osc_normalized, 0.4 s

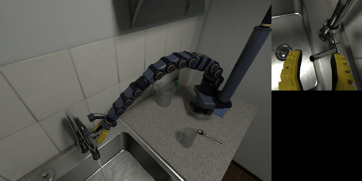R 598 292 129, 57 28 -77, 44 -90 0, 46. Camera 403 641 683, 4 -78 -63, -100 -5 0

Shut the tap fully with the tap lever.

[0.200, -0.115, 0.038, 0.029, -0.058, -0.053, 0.50]
